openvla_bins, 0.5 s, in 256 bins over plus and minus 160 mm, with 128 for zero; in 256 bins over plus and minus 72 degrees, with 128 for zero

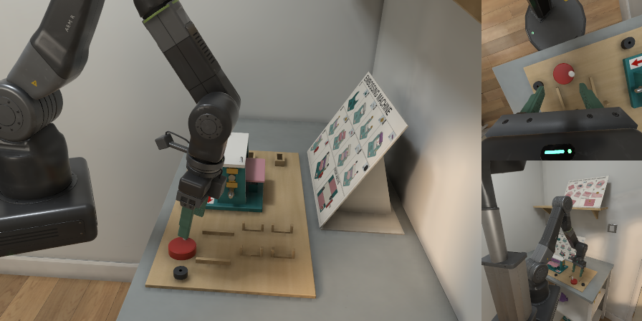R -95 118 909, -22 85 48, 29 -41 86, 69. Base. Camera 600, 3 -90 -44

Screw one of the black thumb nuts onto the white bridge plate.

116 163 101 127 106 100 161 128 128 128
